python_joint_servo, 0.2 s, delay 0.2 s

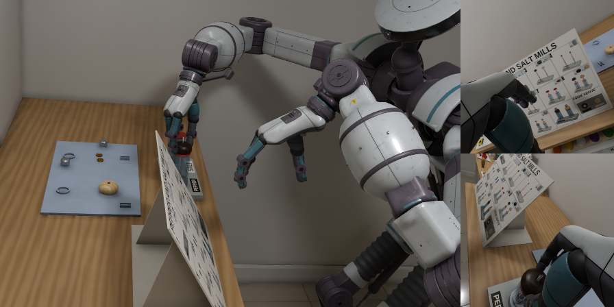R joints 114 65 -84 119 85 -55 19, 658 -179 147, -8 11 -99, 77 63 0, 29, tips 22 25 153, 22 92 154, 9 56 79. L joints 89 55 -36 140 62 -108 62, 563 211 252, 0 0 -100, -100 0 0, 119, tips 22 14 152, 30 -130 154, 6 -130 154. Torso joints 412. Base. Camera 1065 1231 809, -33 -85 -42, -94 30 13
right.servo_j([1.995, 1.129, -1.466, 2.078, 1.490, -0.957, 0.324])
right.gripper.move(0.029)
right.move_thumb(0.022, 0.025, 0.153)
right.move_index(0.022, 0.092, 0.154)
right.move_middle(0.009, 0.056, 0.079)
left.servo_j([1.547, 0.968, -0.625, 2.436, 1.086, -1.887, 1.089])
left.gripper.move(0.119)
left.move_thumb(0.022, 0.014, 0.152)
left.move_index(0.030, -0.130, 0.154)
left.move_middle(0.006, -0.130, 0.154)
torso.move(0.412)
base.move(0.000, 0.000, 0.000)

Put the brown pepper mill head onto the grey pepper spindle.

right.servo_j([1.995, 1.129, -1.466, 2.077, 1.489, -0.955, 0.324])
right.gripper.move(0.031)
right.move_thumb(0.023, 0.024, 0.153)
right.move_index(0.022, 0.093, 0.154)
